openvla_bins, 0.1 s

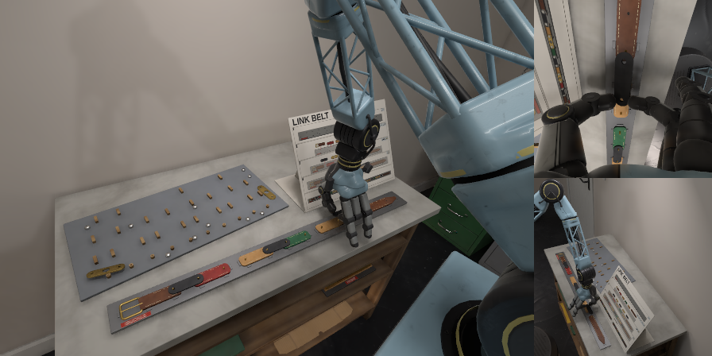R 208 110 866, -3 82 58, 51 51 -69, 17, tips 0 -23 158, 30 95 176, 0 18 159, -30 103 174. Camera 633, 6 -80 -59

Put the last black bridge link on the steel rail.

130 129 130 128 129 129 4 128 128 128 128 128 128 128 128 128 128 128 128
